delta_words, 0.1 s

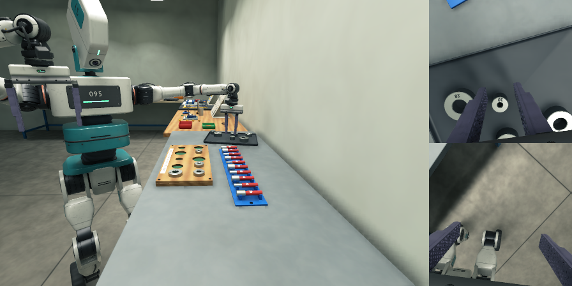R -483 140 632, 0 100 0, -81 0 -58, 128. L 105 308 1265, -1 100 0, -97 -1 25, 43. Base. Camera 367, 1 29 96, 100 -2 0

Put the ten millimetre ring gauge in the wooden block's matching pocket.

R down 1 L right 12 down 6 away 26 tipaway 0
